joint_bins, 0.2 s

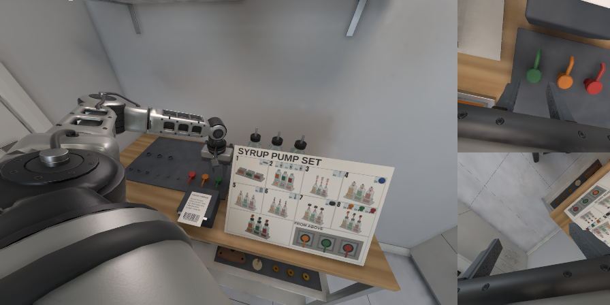R joints -18 131 40 103 -48 94 -145, 371 -284 432, 0 0 -100, 0 100 0, 110. L joints 69 76 -90 103 80 -71 59, 383 396 77, 0 0 -100, -51 86 0, 42. Torso joints 481. Base. Head 44 40. Camera 101 60 545, 55 54 -64, 70 -71 0

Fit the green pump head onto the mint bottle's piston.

128 128 128 128 128 128 128 255 126 127 127 126 127 131 128 98 128 128 128 128 128 128
